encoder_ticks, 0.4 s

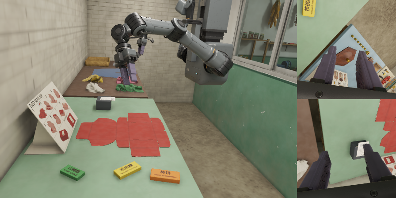R joints 24 129 -20 107 -67 52 103, 337 -513 408, 20 31 -93, -10 95 30, 57. L joints 124 -11 125 57 50 70 -128, 610 459 423, -14 53 -83, -48 70 53, 36. Torso joints 733. Base. Camera 777 1308 643, -27 -91 -32, -96 26 7
2324,3514,1816,3268,1284,2641,3220,57,3459,1926,3468,2698,2622,2841,595,36,733,0,0,2048

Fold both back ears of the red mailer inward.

2483,3435,1673,3273,1327,2670,3193,42,3276,1905,3336,2571,2410,2895,748,11,733,0,0,2048
